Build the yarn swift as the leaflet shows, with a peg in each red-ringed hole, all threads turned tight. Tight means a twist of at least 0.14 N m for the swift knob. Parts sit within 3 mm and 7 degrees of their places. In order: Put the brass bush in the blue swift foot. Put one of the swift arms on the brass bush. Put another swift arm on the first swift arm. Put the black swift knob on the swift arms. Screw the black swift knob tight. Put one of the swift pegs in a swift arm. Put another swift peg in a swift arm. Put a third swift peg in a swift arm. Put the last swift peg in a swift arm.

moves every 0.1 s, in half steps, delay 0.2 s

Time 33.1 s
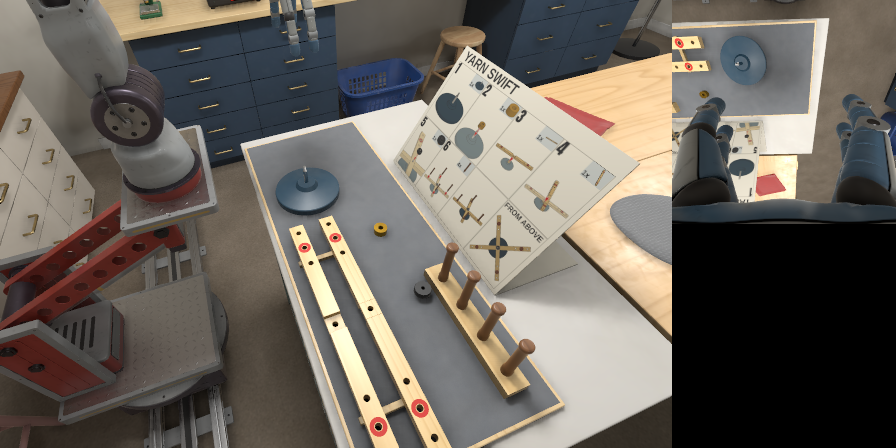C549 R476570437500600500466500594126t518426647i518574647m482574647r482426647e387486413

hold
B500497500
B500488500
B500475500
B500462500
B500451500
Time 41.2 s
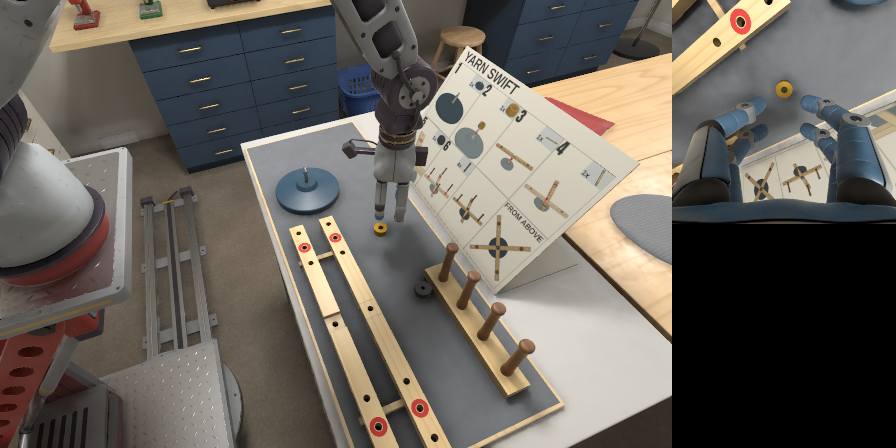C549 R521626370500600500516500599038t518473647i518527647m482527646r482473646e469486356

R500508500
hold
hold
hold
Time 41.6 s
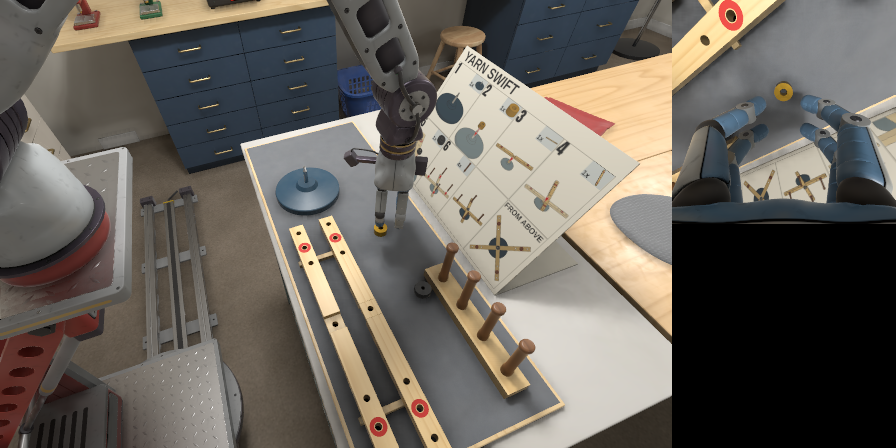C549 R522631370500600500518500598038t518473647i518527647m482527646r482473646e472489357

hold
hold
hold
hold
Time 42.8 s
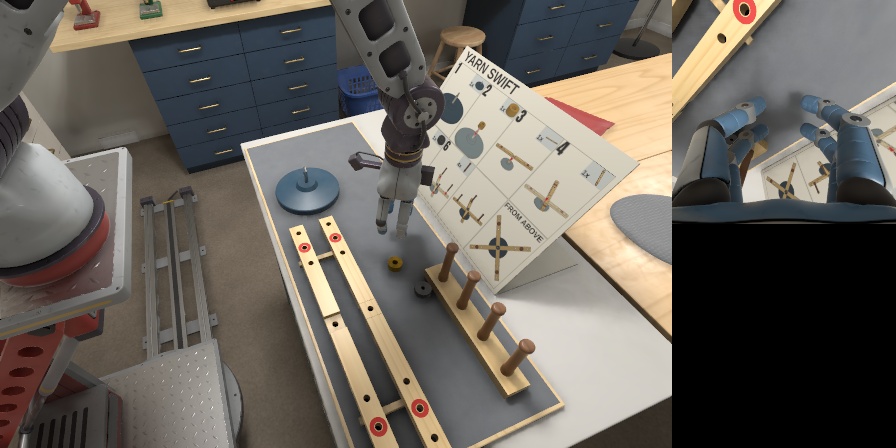C549 R523628361500600500533500594038t518473647i518527647m482527646r482473646e472487351

R507518468500514500500
hold
R500502500
hold
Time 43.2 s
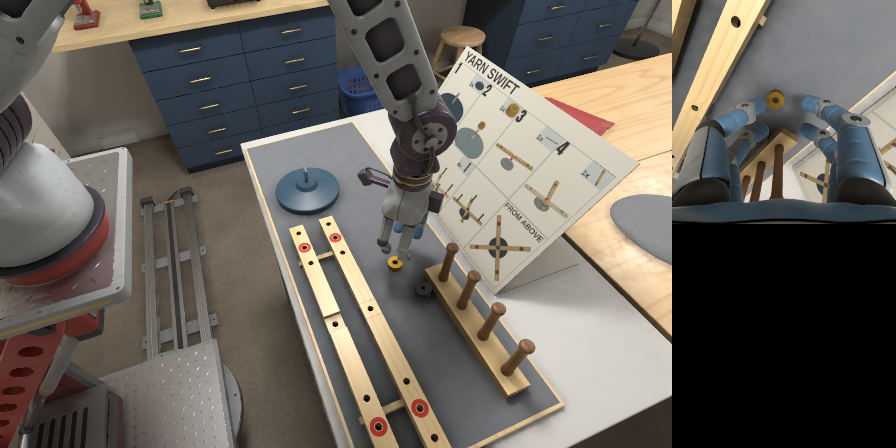C549 R525630350500600500550500587038t518473647i518527647m482527646r482473646e474488344

hold
hold
hold
R505512486
R508526475
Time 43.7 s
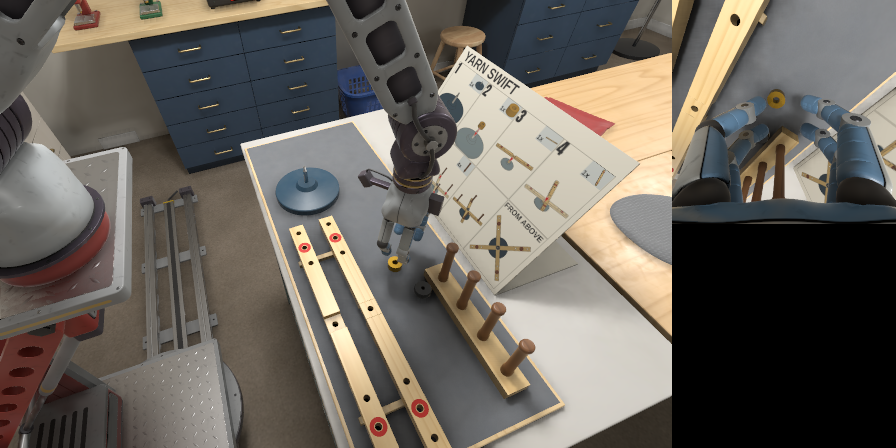C549 R525631350500600500550500587038t518473647i518527647m482527646r482473646e474488344

R508542475
R505548486
R505546492
R500538496
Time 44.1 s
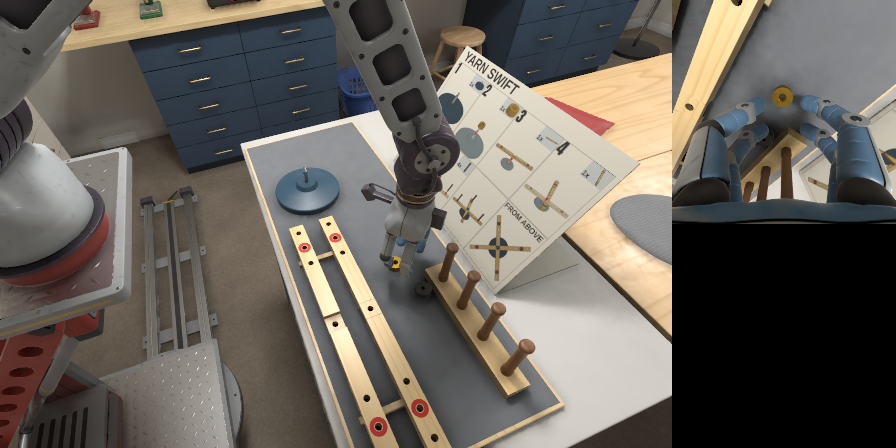C549 R526636346500600500550500587038t518473647i518527647m482527646r482473646e477492342

R500522500
hold
hold
hold
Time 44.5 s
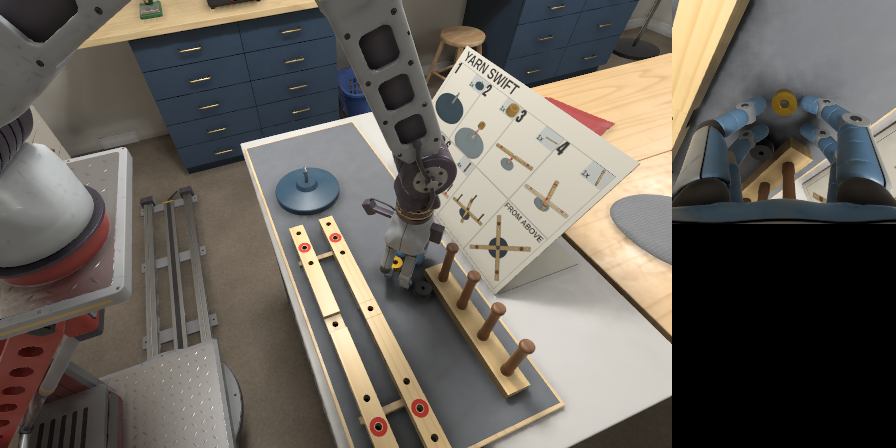C549 R527643346500600500550500587038t518473647i518527647m482527646r482473646e480498342

R500502500t500504500i500495500m500497501r500503501
Rt500507500i500494500m500494501r500506501
R500502500t500510500i500494499m500491500r500509500
Rt500505500i500494500m500494500r500506500
Rt500500499i500498500m500494500r500506500
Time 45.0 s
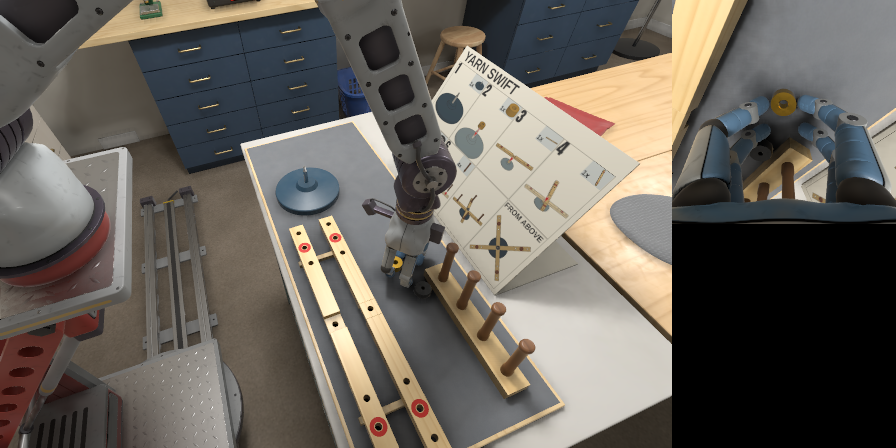C549 R527643346500600500550500587029t518478647i518522647m482524647r482476647e480498342

Rt500507498i500490497m500492497r500508497
Rt500519492i500474488m500477489r500523489
Rt500528486i500463479m500466480r500534480
R500488500t500526487m500474485r500526485
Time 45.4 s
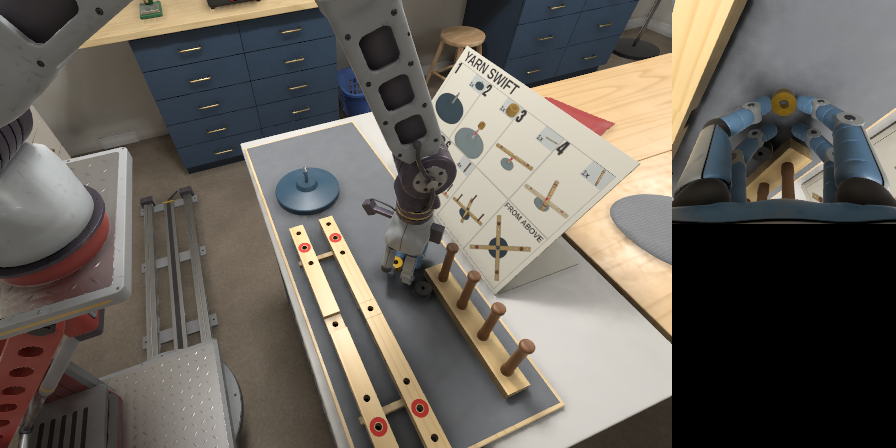C549 R527643346500600500550500587023t518481646i518520647m482515645r482486645e480498342

R498474502t500525489i500465483m500482491r500518491
R493458507500502500500t500523490i500467484m500484492r500516492
R485452517500504500500t500522490i500468485m500485492r500515492
R467454535500510500500t500520491i500470486m500486493r500514493
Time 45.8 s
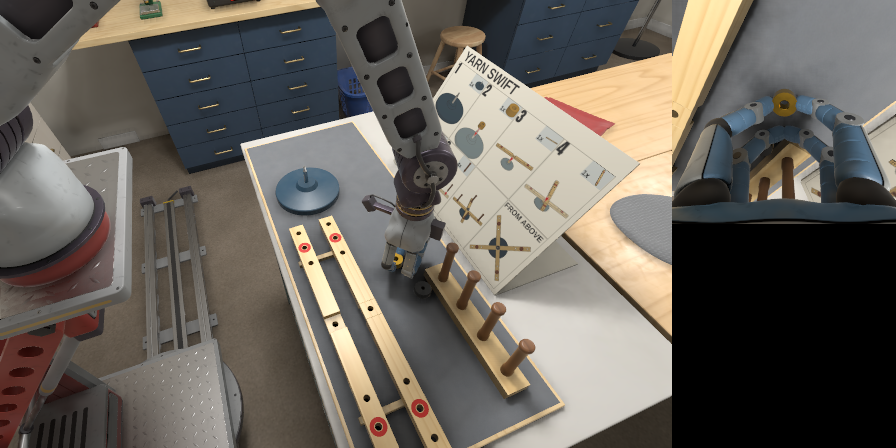C549 R526640346500600500550500587021t518483646i518519646m482505641r482495641e479496342

R452460552500514500500t500519493i500472488m500488495r500512495
R438468569500516500500t500518493i500474489m500490495r500510495
R432472577500516500500t500517493i500475489m500491495r500509495
R427476580500518502500t500516494i500477491m500493497r500507497
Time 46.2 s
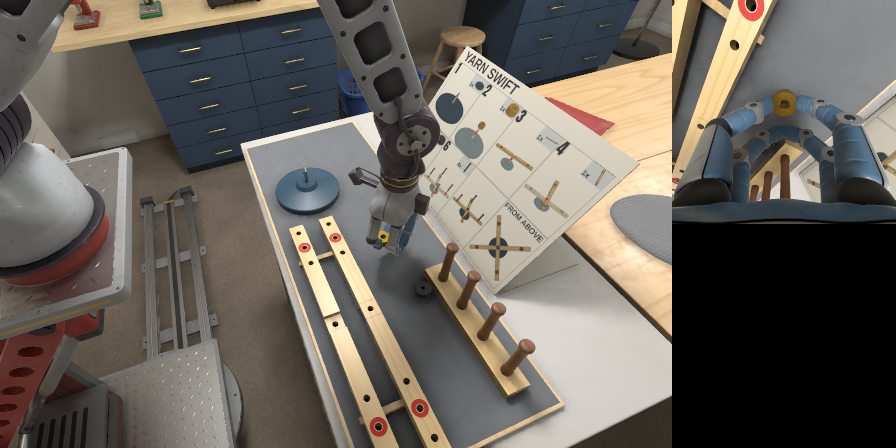C549 R519631354500600500556500583021t518482646i518520646m482506642r482494642e473488346

R427476580500518502500t500514495i500480493m500495498r500505498
R427476580500518500500t500513495i500481493m500496498r500504498
R427476582500518500500i500482493m500497498r500503498
R427476580502520500500t500511496i500483494m500498499r500502499
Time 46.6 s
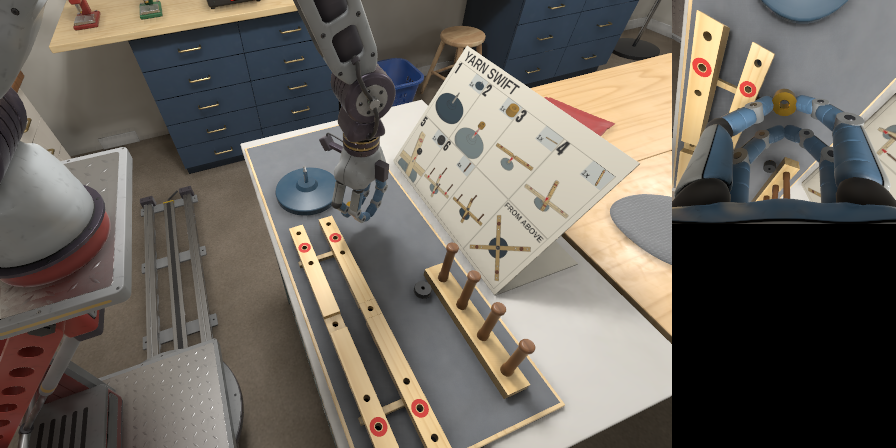C549 R505626370500600499566500575022t518482647i518520647m482506642r482494642e465480356

R427478580502518502500i500484494
R432478577502518502500i500483494
R436484571500516502500
R447494560500514500500
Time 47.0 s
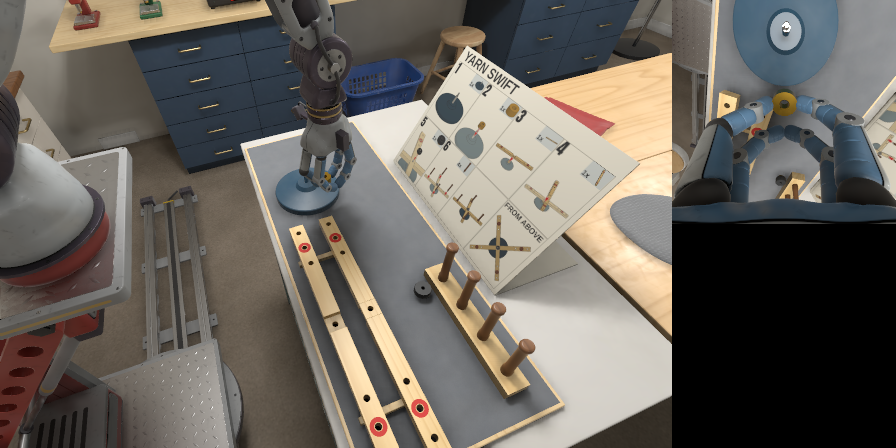C549 R490622387500600500575500566022t518482647i518520647m482507642r482493642e454474367

R458506547500508500500
R476508526502504500500
hold
hold
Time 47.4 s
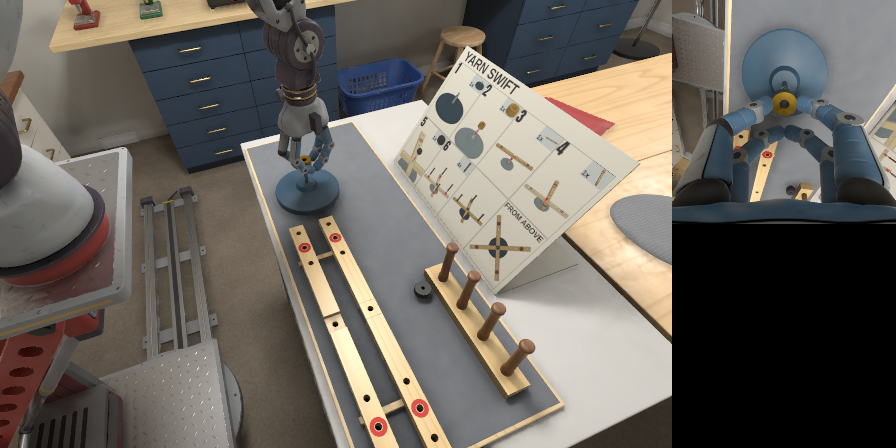C549 R481621398500600499580500559022t518482647i518520647m482507642r482493642e447473375

hold
hold
hold
hold
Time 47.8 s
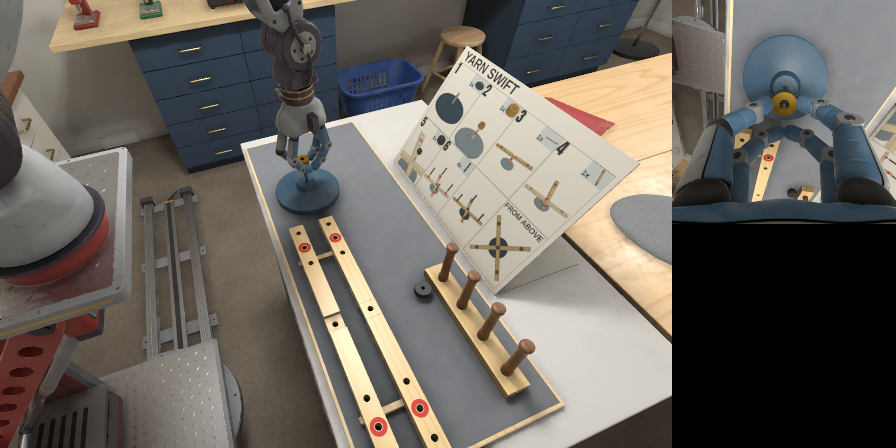C549 R480621398500600500581500559022t518482647i518520647m482507642r482493642e447473375

R502504500
R504510500
R504514500
R502516502
R500520502
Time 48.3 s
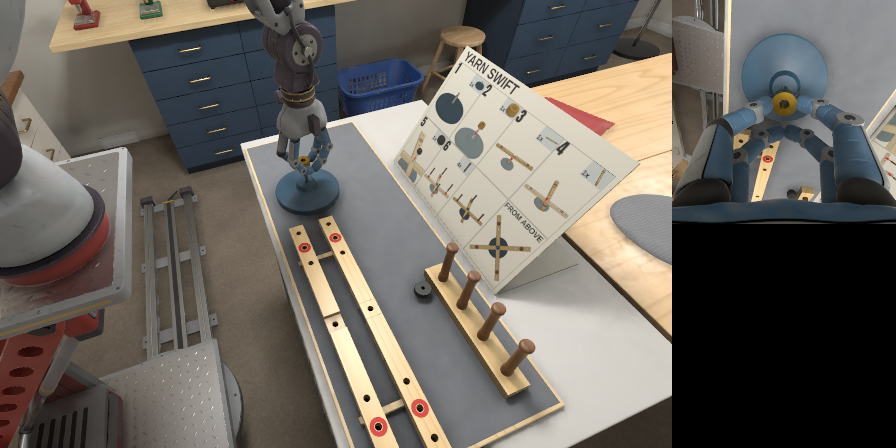C549 R480623398500600500581500559022t518482647i518520647m482507642r482493642e448473376

R500526500
R500530498
R500532500
R500532500
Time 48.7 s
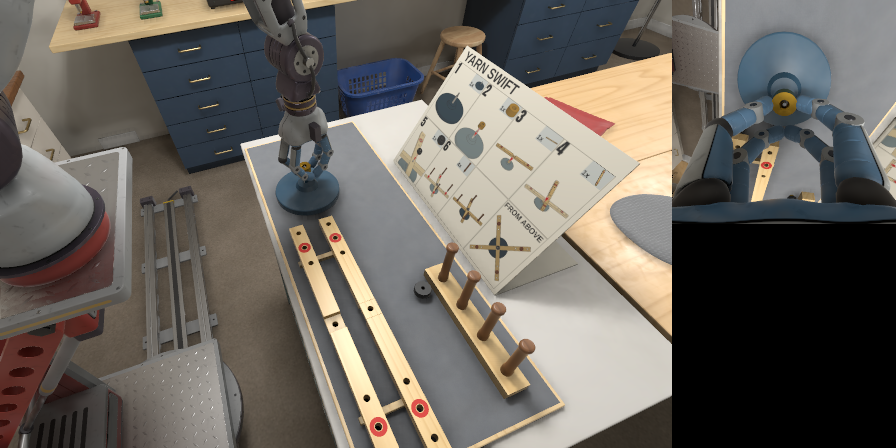C549 R481627398500600500581500559022t518482647i518520647m482507642r482493642e450476378

R500528500
R500522500
R500516500
R500508500
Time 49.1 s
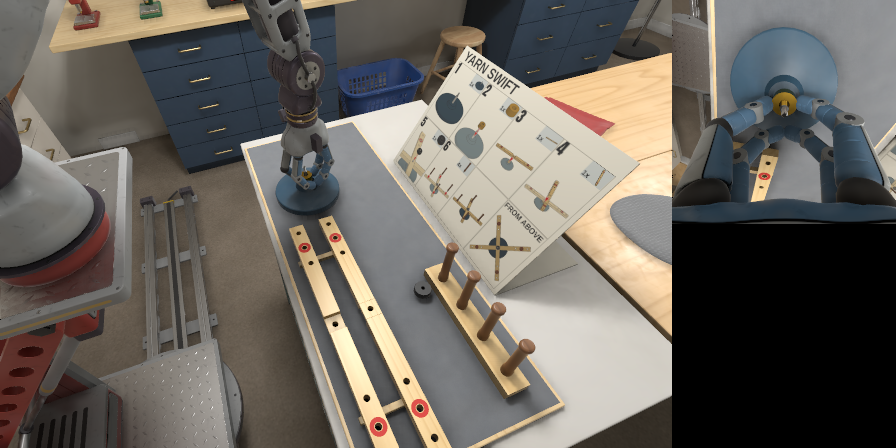C549 R481633398500600500581500559022t519482647i518520647m482507642r482493642e454481380

hold
hold
R500500500t500506498i500492498m500499500r500501500
R500498500t500501500i500499500m500499500r500501500
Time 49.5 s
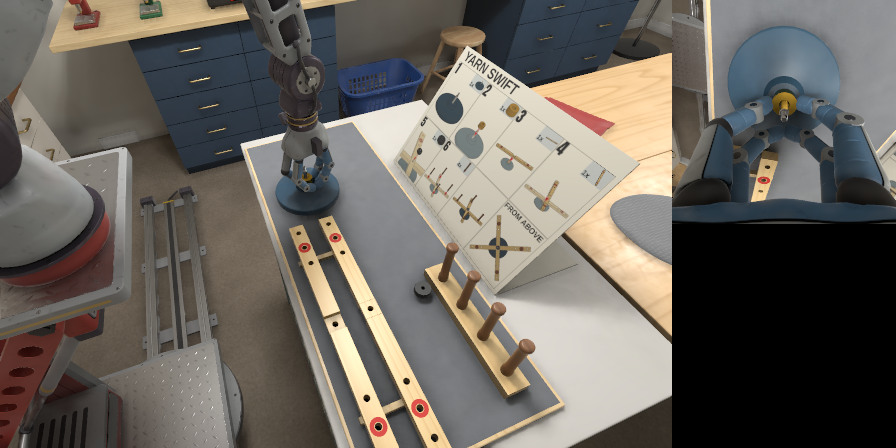C549 R481634399500600500581500559022t519482647i518520647m482507642r482493642e455482381

Rt500499500i500501500m500501500r500499500
hold
Rt500499500m500501500r500499500
R500496500t500499500i500501500m500502500r500498500
R500474498t500495499i500505499m500506500r500494500
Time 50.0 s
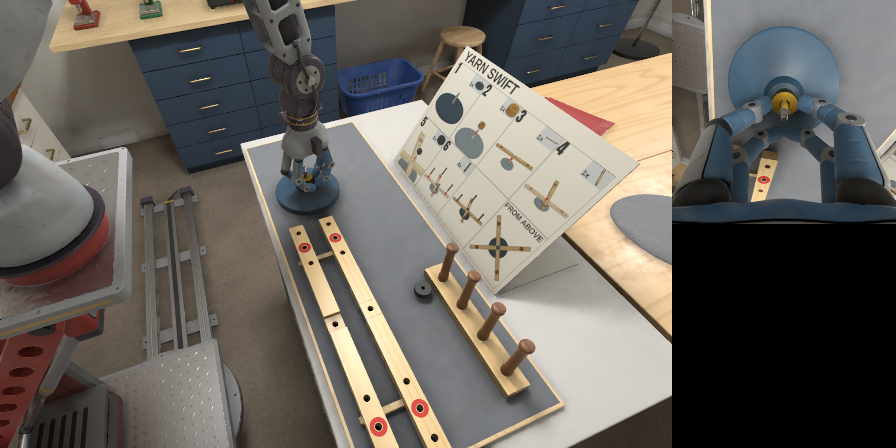C549 R481634399500600500581500559026t519480647i518522647m482508643r482492643e454482381

R501450492t500492499i500508499m500514502r500486502
R507440466500504500500m500516503r500484503
R513448435500506500500i500503500m500513503r500487503
R518468405500508502500m500508502r500492502
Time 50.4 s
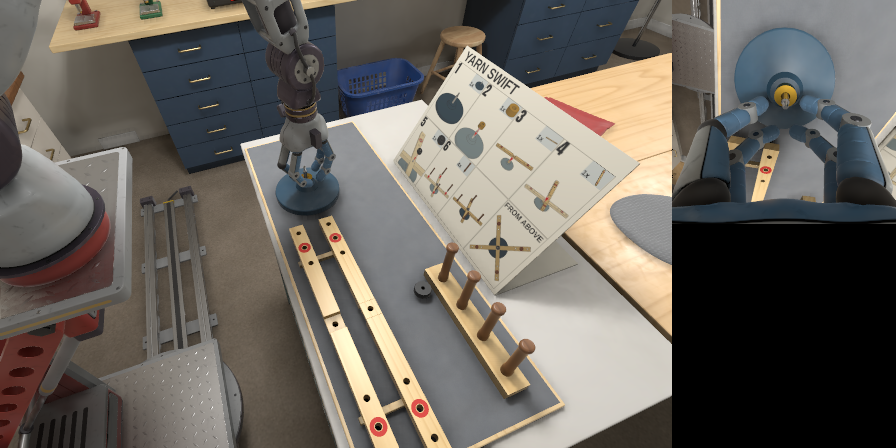C549 R481628397500600500581500559038t519474646i518527646m482516644r482484644e452478378

R519488391498510502500i500499500
R523502384498510500500m500502501r500498501
R523504384498510500500
R521504383500510500500m500501500r500499500
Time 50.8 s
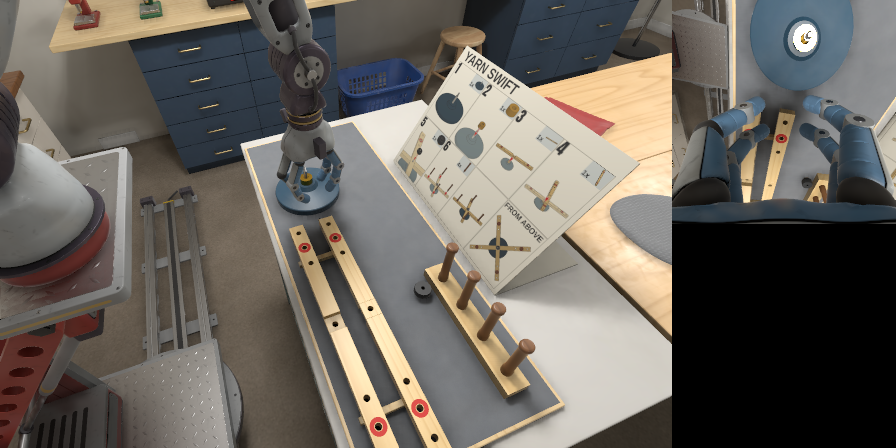C549 R484622378500600500584500554041t519472646i518529646m482527646r482473646e452472366

R521504383500510500500
R521502383498510500500
R523502384498510500500
R523504384498510500500
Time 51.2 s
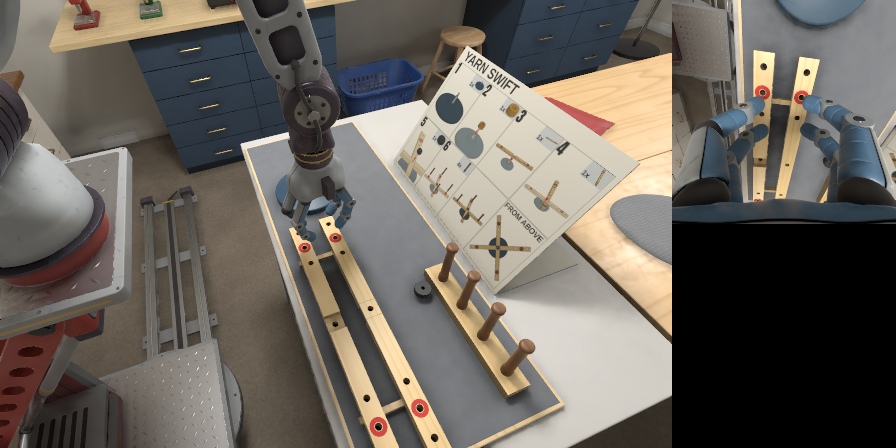C549 R488623355500600501588500548041t519472646i518529646m482528646r482472646e457471350

R524504382498510500500
R523504384498510500500
R521504385500510500500
R521504389500508500500
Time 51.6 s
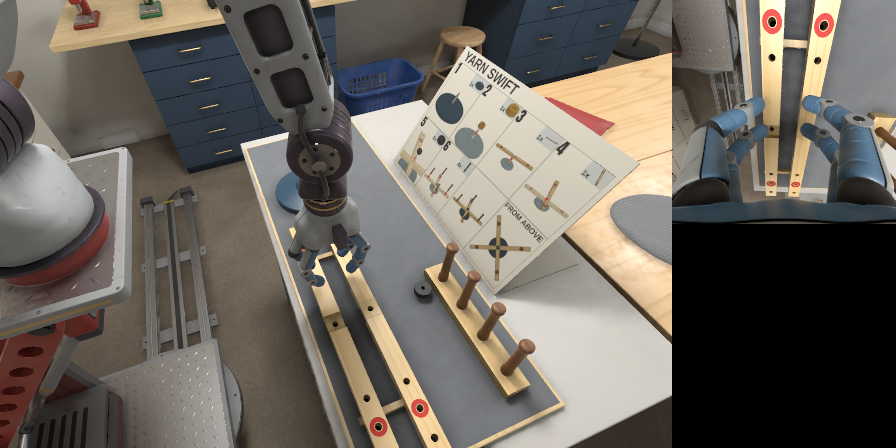C549 R493624331500600500591500542041t519472646i518529646m482528646r482472646e460472334

R518508397498508500500
R517518415498508500500
R513526439
R507520466
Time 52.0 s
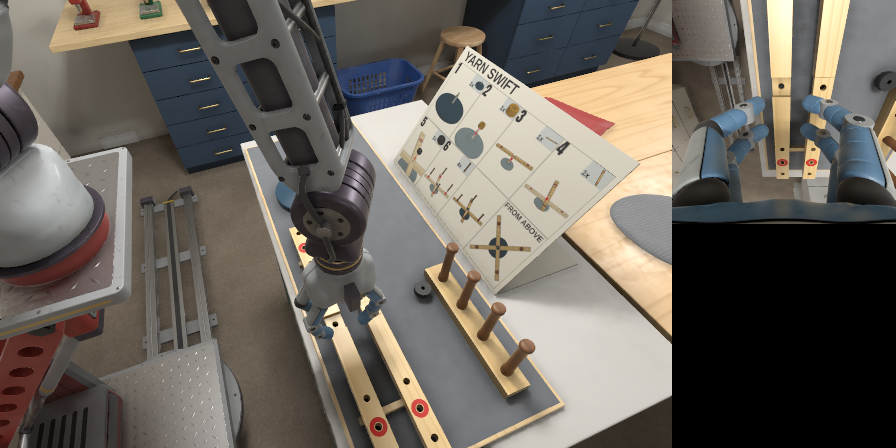C549 R497625309500600500593500536041t519472646i518529646m482528646r482472646e461474319

hold
hold
R500500500
hold
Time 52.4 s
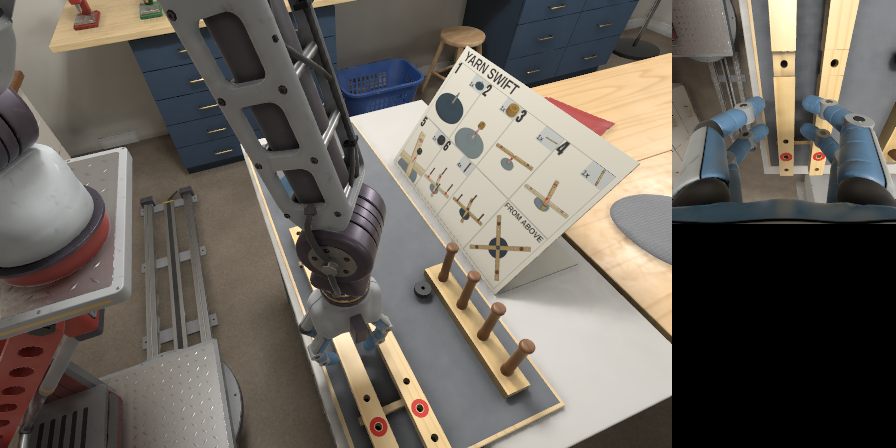C549 R498628303499600500594500535041t519472646i518529646m482528646r482472646e463478313

hold
hold
R500526500
R502552500
R502562500500502500500
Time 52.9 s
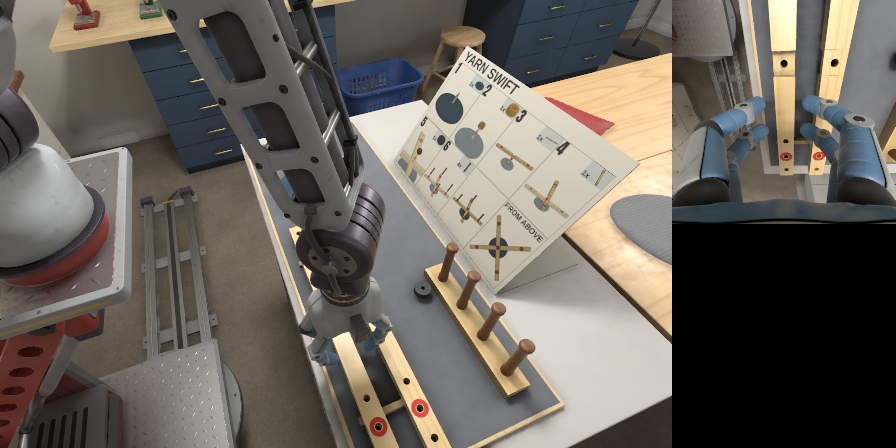C549 R498628303500600500594500535041t519472646i518529646m482528646r482472646e463478313

R502552500
R500532500
hold
hold
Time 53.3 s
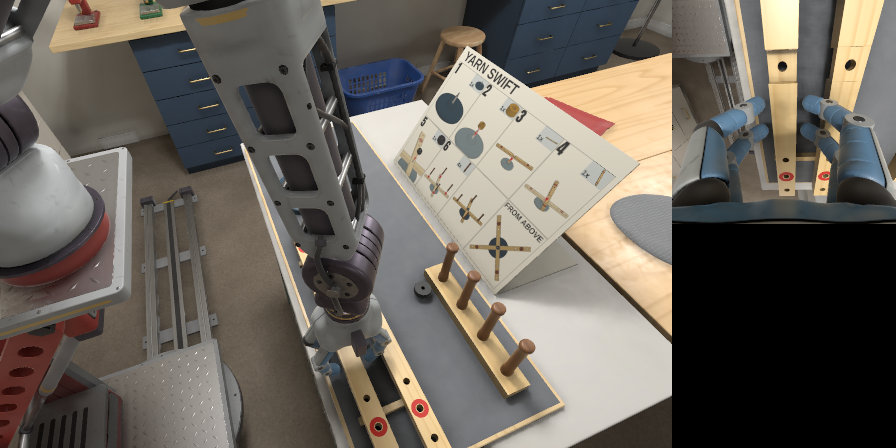C549 R498640303500600500594500534041t519472646i518529646m482528646r482472646e470486312

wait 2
R500502500t500503500i500497500m500497500r500503500
Rt500506500i500494500m500493500r500507500
Rt500509500i500491500m500496500r500504500
Rt500504500i500496500m500496500r500504500
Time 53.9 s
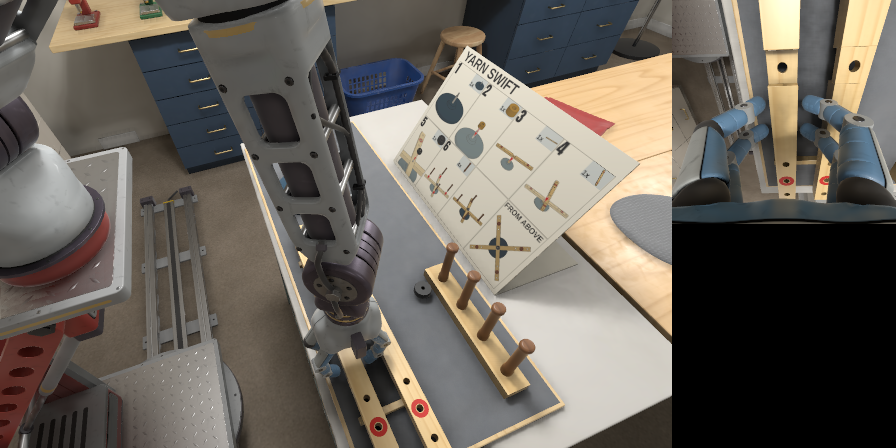C549 R498641303500600500594500534038t519473646i518527646m482527646r482474646e471487311

Rt500504500i500496500m500496500r500504500
Rt500499500i500501500r500504500
Rt500506499i500491498m500492498r500508498
R500498500t500519492i500473488m500473488r500526488
R500482500t500530485i500459477m500459477r500540477
R500458500t500529485
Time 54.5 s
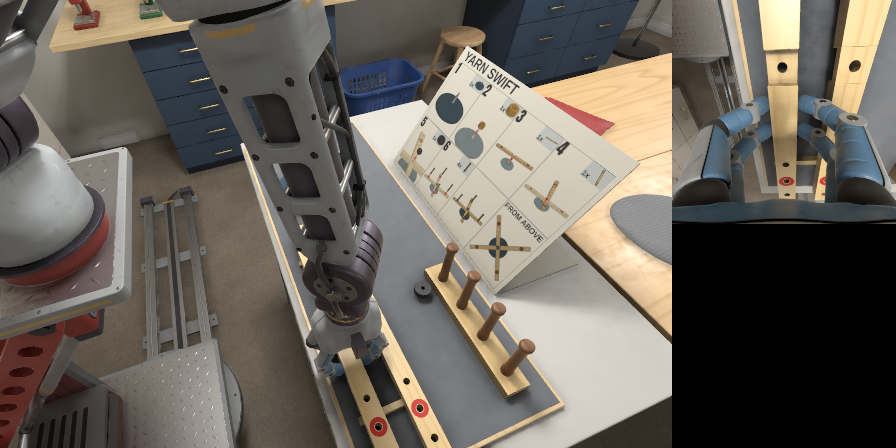C549 R498641303500600500594500534028t519478647i518522646m482522647r482479647e471487311

R500434500500504500500t500527486i500462479m500463479r500536480
R500422504500508500500t500526487i500463480m500464480r500535481
R494412522500512500500t500525488i500464481m500464481r500535482
R488412543500514500500
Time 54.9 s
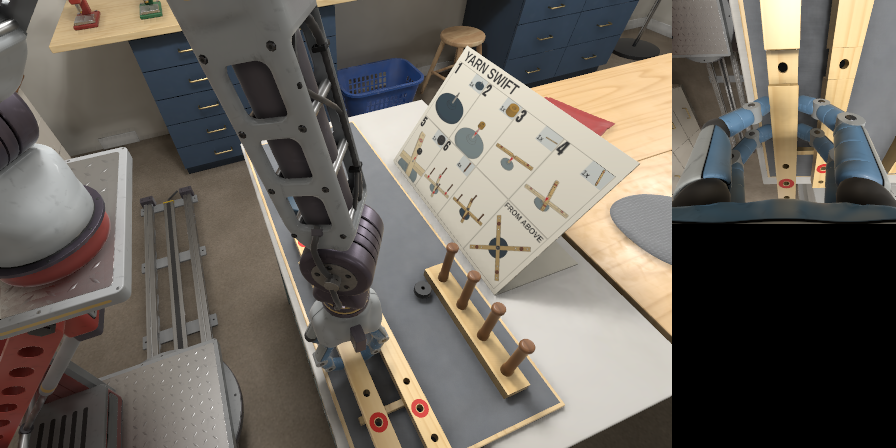C549 R498633303500600500594500533023t519481646i518520646m482520646r482481645e467482312

R480436575500516500500
R472468596502516500500
R469490610502518502500
R469496610502518500500
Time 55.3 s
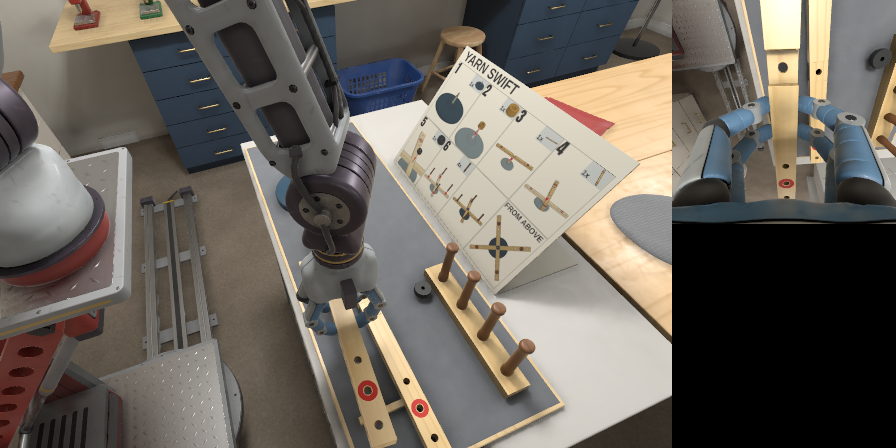C549 R496617311501600499597500524023t519481646i518520646m482520646r482481645e455469320

R469500612500518500500
R467500612502516500500
R469500614502516500500
R469500612502518500500
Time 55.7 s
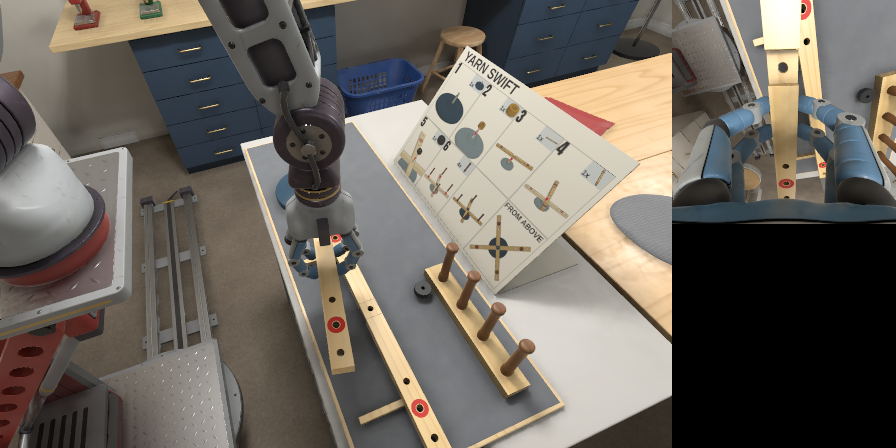C549 R490616333500600499599500512023t519481646i518520646m482520646r482481645e453466334

R469500612502518500500
R469500612502518500500
R469498612502518500500m500465482r500534483
R469500610502518502500
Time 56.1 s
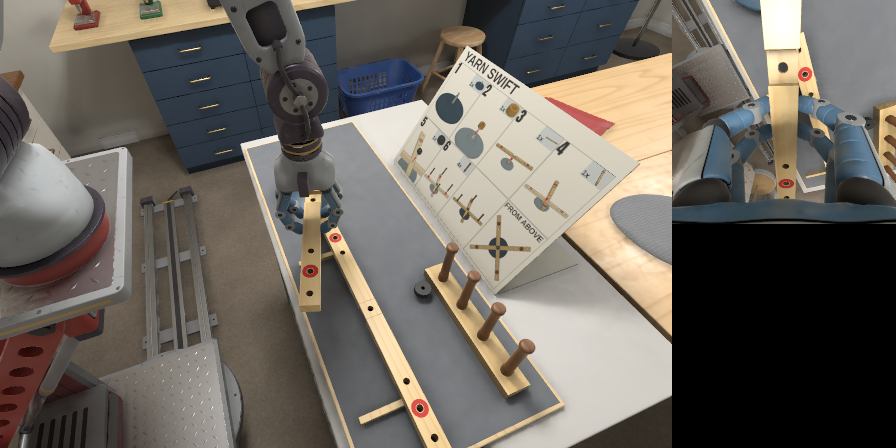C549 R484616356500600499600500500023t519481646i518520646m482520646r482481645e450465349

R472502602502516502500
R477508590502514500500
R482520569502510500500
R488530545502506500500
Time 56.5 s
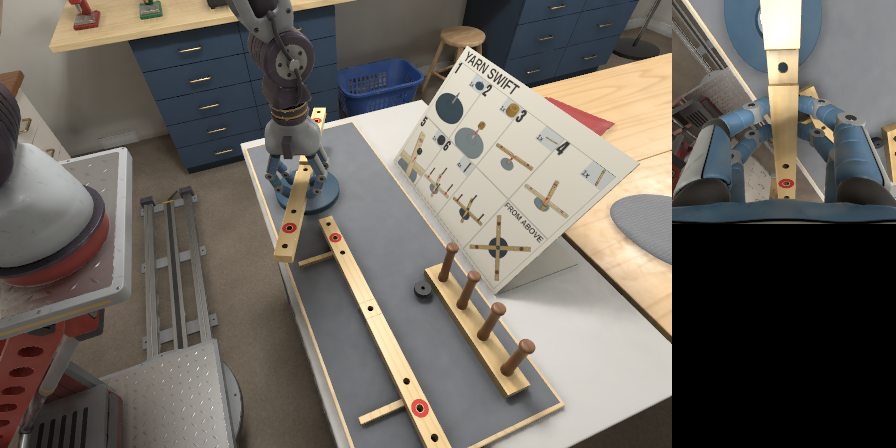C549 R478616378500600499599500488023t519481646i518520646m482520646r482481645e445466363

R494524522
R497510508
hold
R500498500502500500500
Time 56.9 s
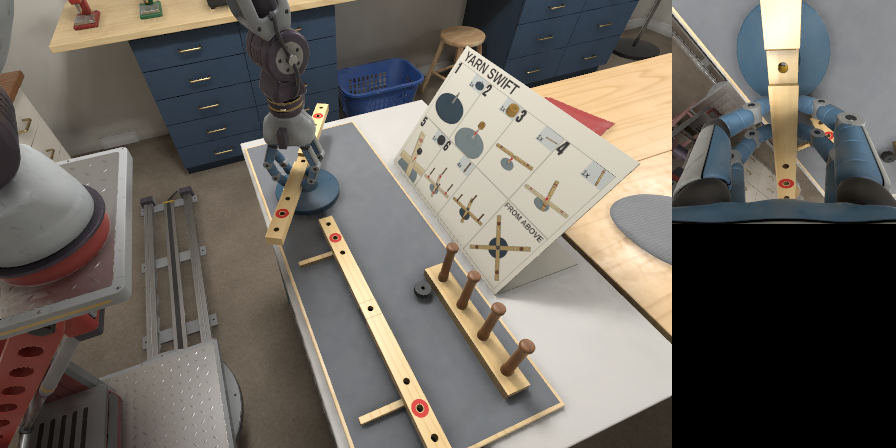C549 R475621389500600499599500483023t519481646i518520646m482520646r482481645e446470371

hold
hold
hold
R502502500
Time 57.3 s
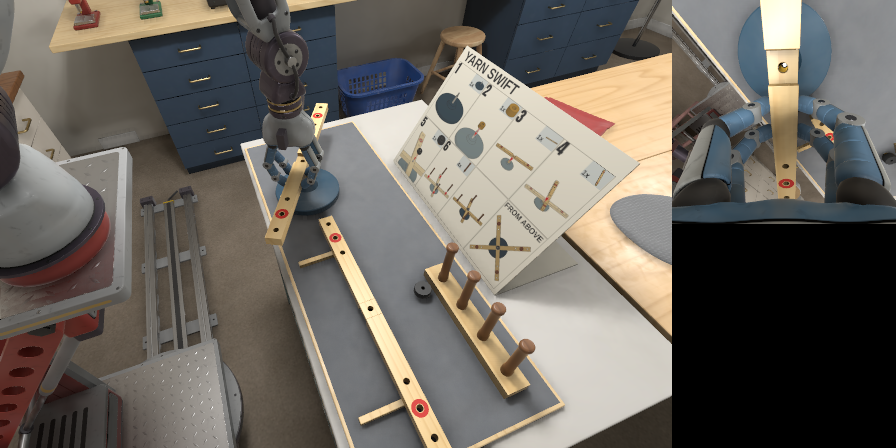C549 R475621389500600500599500483023t519481646i518520646m482520646r482481645e446470371

R504506502
R504510502
R502512500
R500512500
R500512500
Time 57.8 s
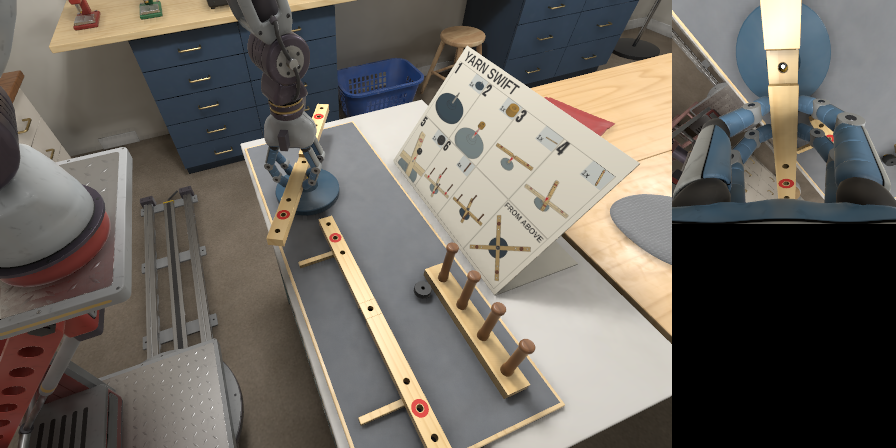C549 R476622389500600500599500483023t519481646i518520646m482520646r482481645e447471371

hold
hold
hold
hold
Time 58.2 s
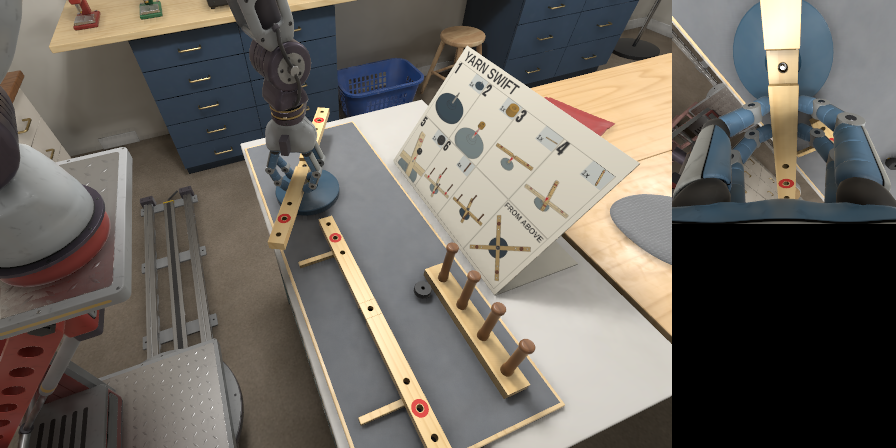C549 R476625389500600500599500483023t519481646i518520646m482520646r482481645e449473372

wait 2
R500500500
R500504500
R500510500
R500514500
R500514500
R500516500
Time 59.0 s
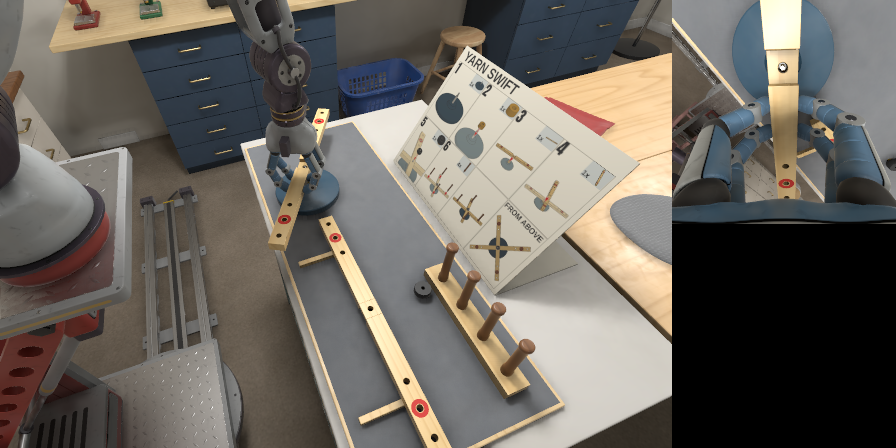C549 R476626389500600500599500483023t519481646i518520646m482520646r482481645e450473373

R498518500
R500516500
R500510500
hold
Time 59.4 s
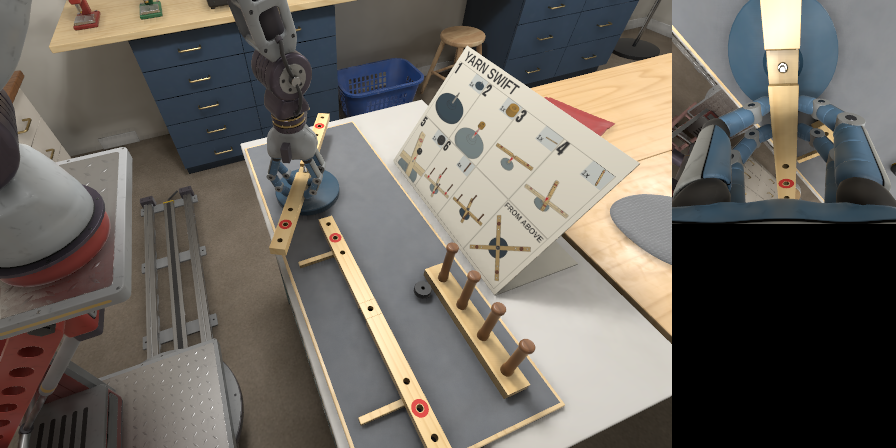C549 R475629389500600500599500483023t519481646i518520646m482520646r482481645e452476374

hold
hold
Rt500513495i500480492m500481493r500518493
R500498502t500501500i500499500m500499500r500501500
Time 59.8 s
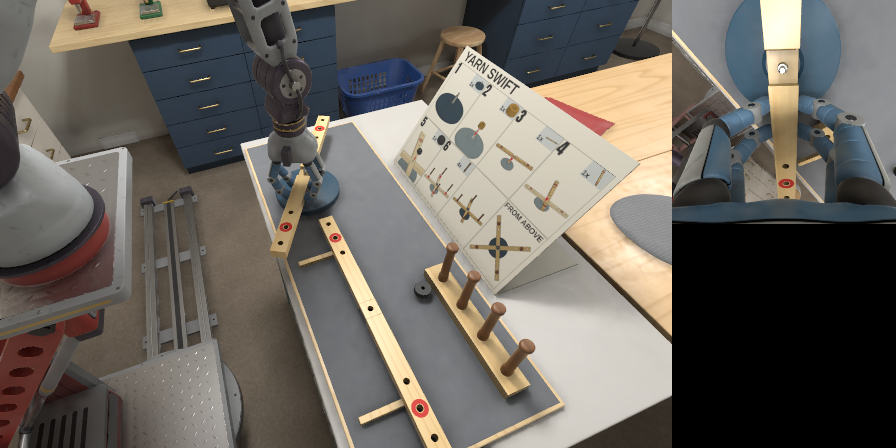C549 R475631389500600500599500483024t519481646i518520646m482520646r482481645e453477375

Rt500499500i500501500m500501500r500499500
R500498500
Rt500500499
R500494500t500500499i500500499m500500499r500500499
R500476498t500496500i500504500m500504500r500496500
R505456490t500494500i500506500m500506500r500494500
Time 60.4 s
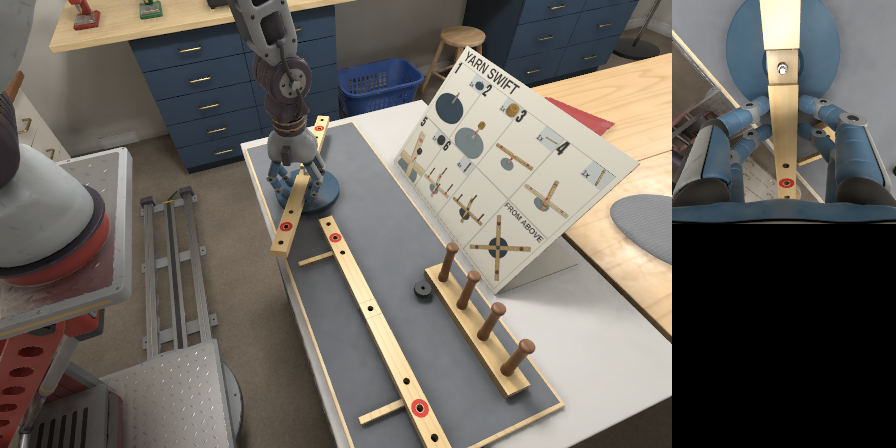C549 R475630389500600500599500483028t519478646i518522646m482523646r482478646e453477375

R517452467500494500500t500494501r500494501
R527464442500488500500t500497501m500503501r500497501
R539482419500484500500
R544496407500482500500
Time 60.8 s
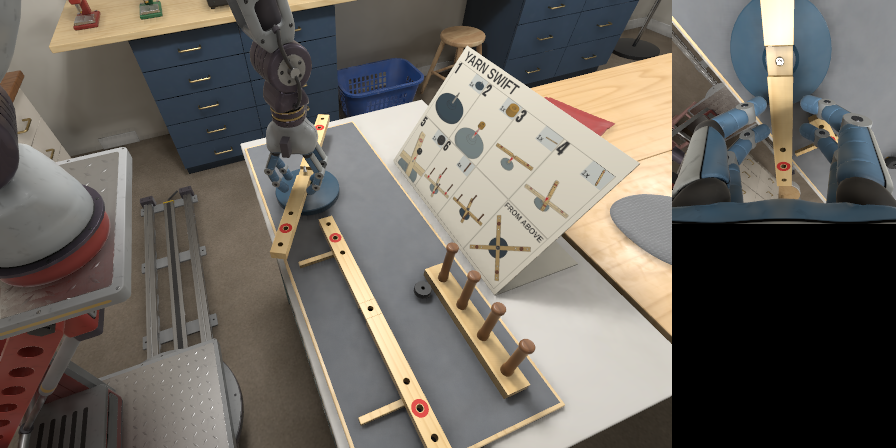C549 R477623386500600500599500484039t519473646i518527646m482527646r482474646e449472370

R548506402498482500500
R546506401498482500500
R546506403498482500500
R546506401500482500500
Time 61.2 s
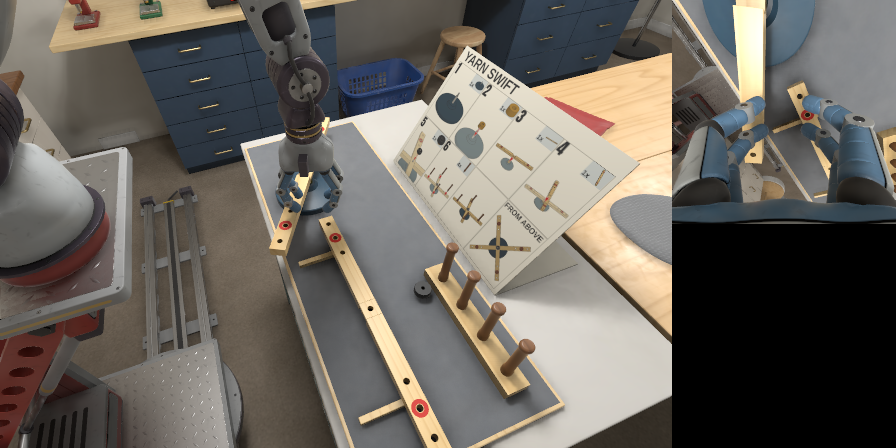C549 R485622369500600500600500496041t519472647i518528646m482529647r482472647e453470357

R548508402500480500500
R548506402500480500500
R546508403498482500500
R546506401498482498500
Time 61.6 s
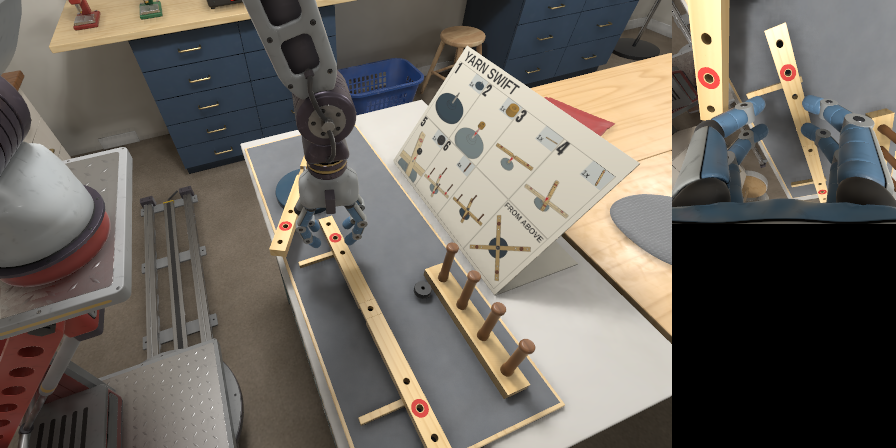C549 R494623349500600501600500509041t519472647i518528646m482529647r482472647e459472344

R546506401498482498500
R546506403498482500500
R543510409498482500500
R541512417500484500500
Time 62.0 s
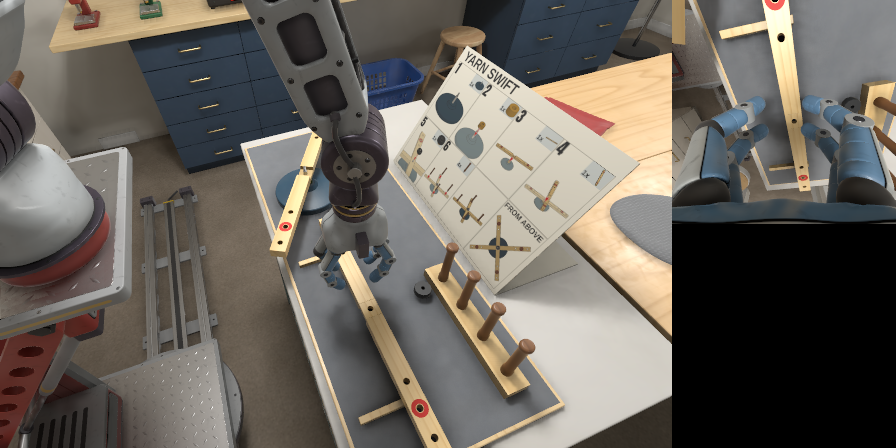C549 R503624329500600500597500522041t519472647i518528646m482529647r482472647e464475331

R532520432500488500500
R524526450500492500500
R512520473
hold
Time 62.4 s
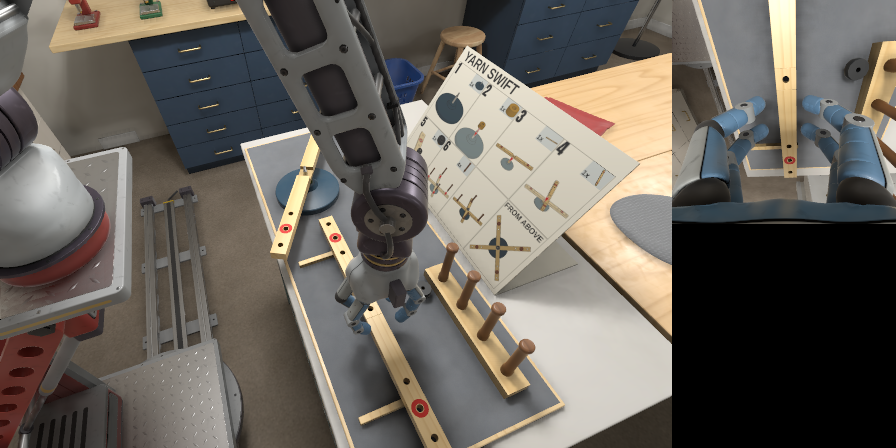C549 R511627312500600501594500533041t519472647i518528646m482529647r482472647e467481320

hold
R500500502
hold
hold
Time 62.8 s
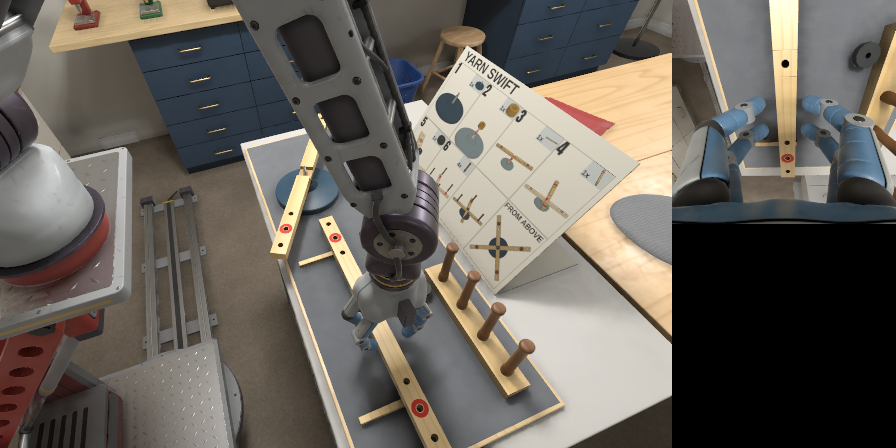C549 R513629308499600500594500534041t519472647i518528646m482528647r482472647e469483318

hold
hold
R504524500
R506546502
